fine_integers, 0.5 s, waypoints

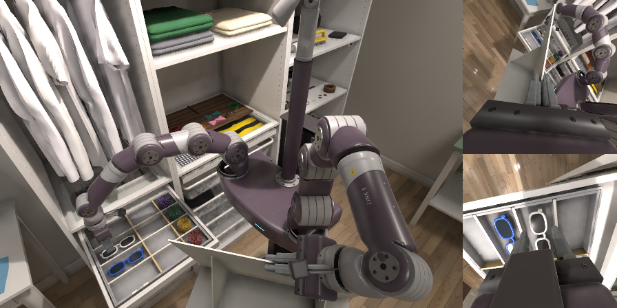R 582 -310 68, 2 -2 -100, 1 -100 2, 49. L 330 286 460, 23 -72 -65, -70 -59 41, 7. Base. Camera 551 457 959, -47 -62 -63, -78 62 -4
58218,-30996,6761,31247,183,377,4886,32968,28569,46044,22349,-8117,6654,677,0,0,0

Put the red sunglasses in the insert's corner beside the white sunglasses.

38618,-34212,10521,31242,50,368,4886,32850,28569,46140,22320,-8092,6659,0,0,1,0
